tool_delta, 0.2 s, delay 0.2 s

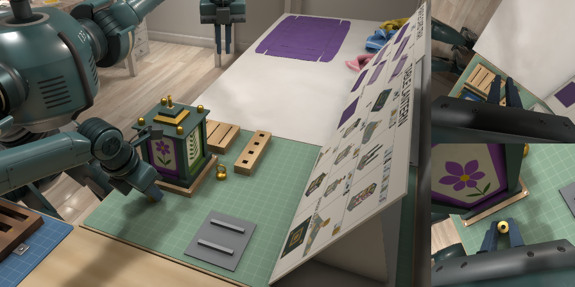R -152 542 600, 27 90 34, 77 0 -63, 21. L 9 362 951, 0 100 0, 100 0 2, 11. Base. Camera 563, -2 57 82, 100 3 0

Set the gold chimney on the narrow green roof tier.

R535500429500500500494 L500500500
